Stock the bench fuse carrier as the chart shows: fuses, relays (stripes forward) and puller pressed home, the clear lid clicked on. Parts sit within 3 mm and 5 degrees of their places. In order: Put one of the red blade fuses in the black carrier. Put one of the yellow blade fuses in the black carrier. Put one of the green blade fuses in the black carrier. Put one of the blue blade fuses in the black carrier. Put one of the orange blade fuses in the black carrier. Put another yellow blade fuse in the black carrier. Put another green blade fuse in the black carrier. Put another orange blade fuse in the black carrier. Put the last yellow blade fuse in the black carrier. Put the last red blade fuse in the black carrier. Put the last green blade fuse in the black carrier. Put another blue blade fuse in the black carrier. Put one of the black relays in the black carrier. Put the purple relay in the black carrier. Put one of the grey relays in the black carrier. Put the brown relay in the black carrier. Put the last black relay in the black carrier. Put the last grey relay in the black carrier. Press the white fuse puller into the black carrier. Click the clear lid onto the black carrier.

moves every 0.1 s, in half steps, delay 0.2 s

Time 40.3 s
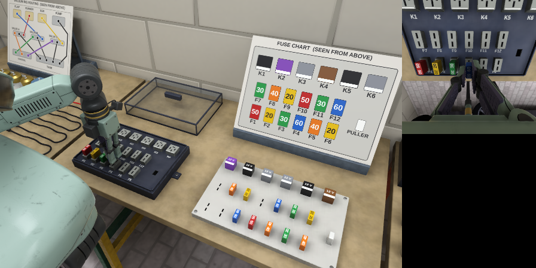C541 R424654401500600500589500454011e345610360

R500522500
R500524500
R500526500
hold
hold
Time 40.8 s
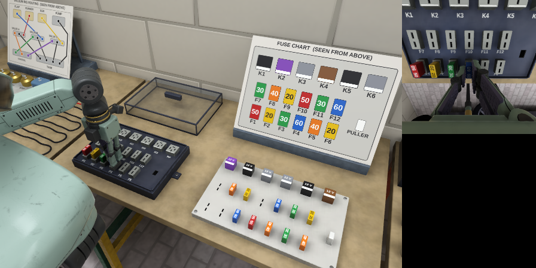C541 R424657401500600500589500454011e345612361

R500510500
R500502500
R500500500
hold
hold
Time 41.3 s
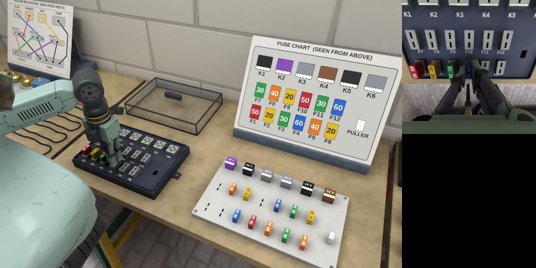C541 R424657401500600500589500454011e345612361

R501500498500500500515
hold
hold
hold
hold
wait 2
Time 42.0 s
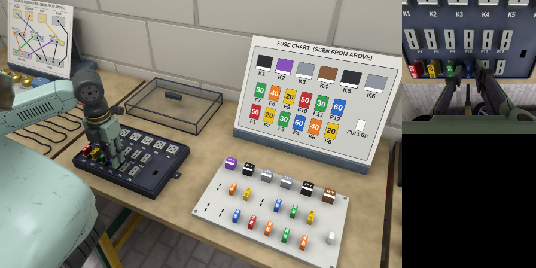C541 R424657401500600500589500454026e345612361

hold
R499488502
R502474501
R511458497
R524452493
R553460485
R584474479
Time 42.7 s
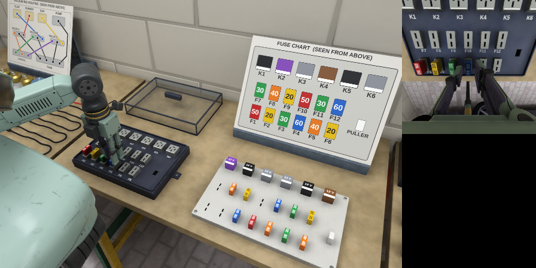C541 R425652401500600500589500454026e346609361

R600486474
R606494471e569478584
R607498469e576490591
R608500471e587502596
R607500473e594494584
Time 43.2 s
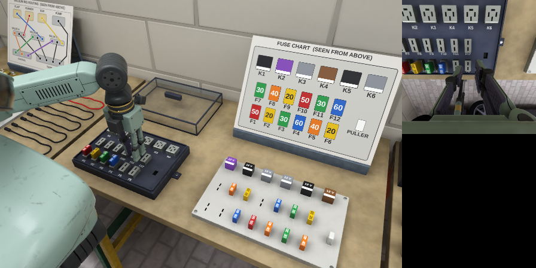C541 R445646395499600500589501454026e359599374

R606500471e602502581
R609502470e609498572
R606502471e614510567
R606500471e618506554
R605502472e621518549
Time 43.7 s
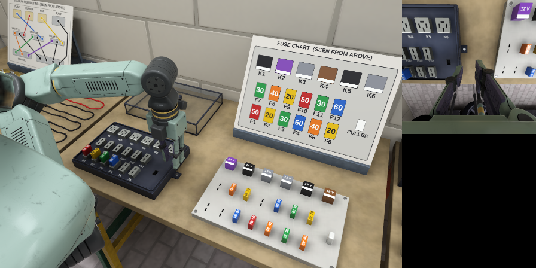C541 R473646387499600500589501454026e385598396

R604508474e617512535
R603516473e610502520
R587530476
R567542481
R539544491e544530515
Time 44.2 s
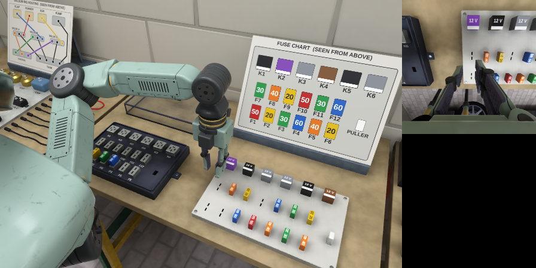C541 R498647380499600500589500454026e416599407

R520540497e527552521
R506530501
R502518501
hold
R498502499500500500500
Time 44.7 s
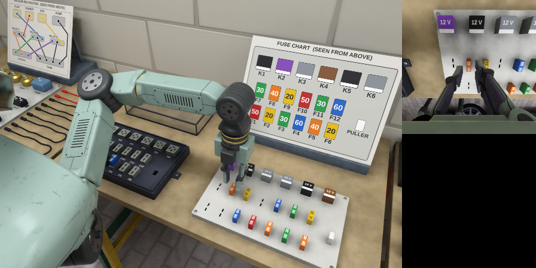C541 R511657377500600500589500454026e428606410

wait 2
R500500500
hold
R500502500
R500512500
R500522500
R500526500
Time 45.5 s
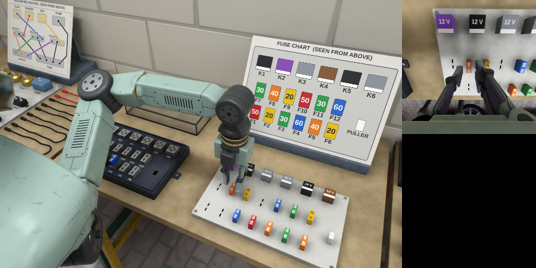C541 R511658377500600500589500454026e427607410

R500526500500500500474
R500518500
R500510500
hold
hold
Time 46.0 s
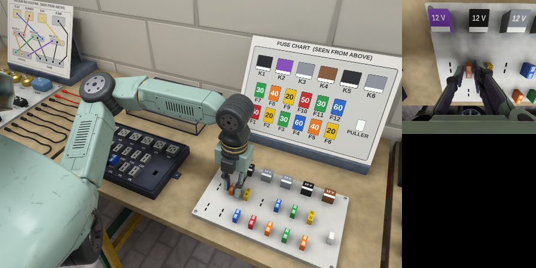C541 R511664377500600500589500454023e428609411

hold
hold
hold
R500488500
R498470499
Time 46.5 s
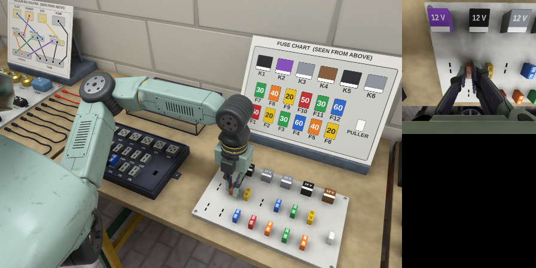C541 R511664377500600500589500454011e427609411

R493444501
R484422505
R455420512e457476491
R424432519e430488492
R404458523e407504491
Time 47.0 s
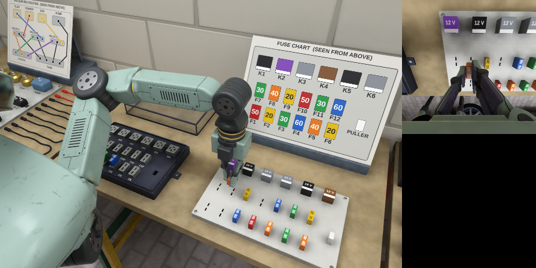C541 R508651377501600500589500454011e425605409

R393478527
R390494528
R387498528e381514468
R387500528e380506454
R387500528e376500439
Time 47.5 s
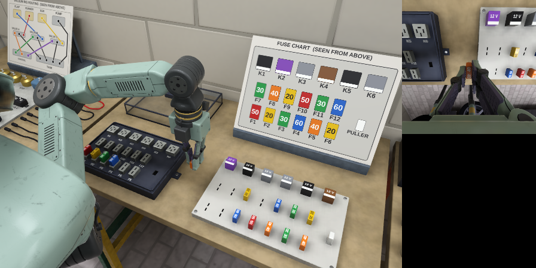C541 R485643383501600500589499454011e401606407

R386502530e379498424
R388502527e386494412
R390504528e395492403
R390508528e404498399
R404520523e424500405
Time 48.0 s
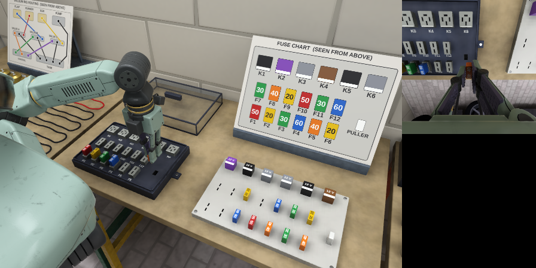C541 R456643391501600500589499454011e369607390

R419530520e440508421
R445534514
R468536508
R489528503
R497516501
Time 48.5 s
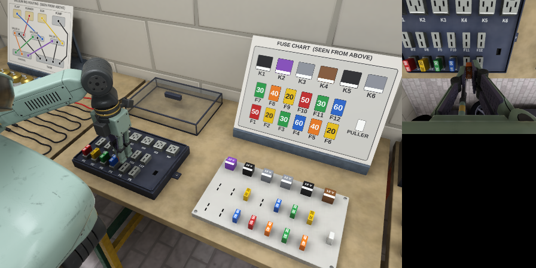C541 R433650397500600500589500454011e350609369

R500506500
hold
hold
hold
R499504502
R501508503
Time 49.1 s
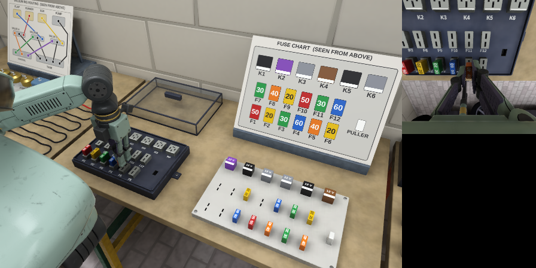C541 R432653397500600500589500454011e349611368

R502512501
R500514500
R500518500
R500524500
R500526500
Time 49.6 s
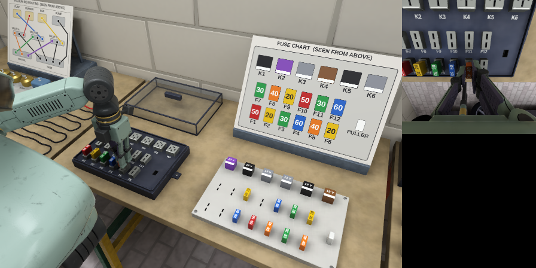C541 R432655397500600500589500454011e349612368

R500526500
hold
hold
R500510500
R500502500
R500500500
